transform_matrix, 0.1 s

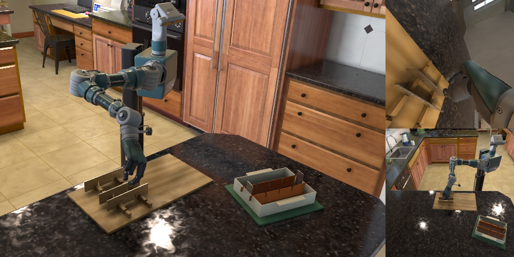R 219 -736 1027, -22 -40 -89, 87 -50 1, 20, tips 15 29 125, 23 65 126, 6 64 125, -10 40 66, -22 39 60. Base. Camera 722 -1817 1804, -23 87 -43, 96 28 6
matrix: 0.449 0.865 -0.224 0.219 0.767 -0.502 -0.401 -0.736 -0.459 0.008 -0.888 1.027; gripper: 0.020; thumb: 0.015 0.029 0.125; index: 0.023 0.065 0.126; middle: 0.006 0.064 0.125; ring: -0.010 0.040 0.066; little: -0.022 0.039 0.060
base: 0.000 0.000 0.000

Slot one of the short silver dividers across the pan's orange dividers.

matrix: 0.438 0.869 -0.228 0.213 0.767 -0.494 -0.410 -0.740 -0.469 0.005 -0.883 1.005
